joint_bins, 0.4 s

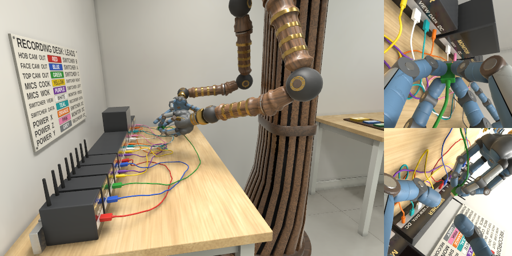R joints -49 -20 52 98 83 -83 -73, 464 -131 163, 12 91 -40, 37 33 87, 33, tips 0 -26 163, 144 0 159, 0 26 163, -147 0 157. L joints -58 -31 14 106 -70 -19 -72, 514 37 147, 87 -39 -30, 43 27 86, 20, tips 0 20 179, 17 2 178, -1 -20 179, -19 0 179. Torso joints 601. Base. Camera 335 1179 436, 3 -97 -25, -100 -2 -3

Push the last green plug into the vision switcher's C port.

133 103 117 172 84 138 182 43 128 128 128 128 128 128 128 128 128 129 128 129 102 127 146 128 166 95 56 7 128 128 128 128 128 128 128 128 128 128 128 128 128 128 128 128
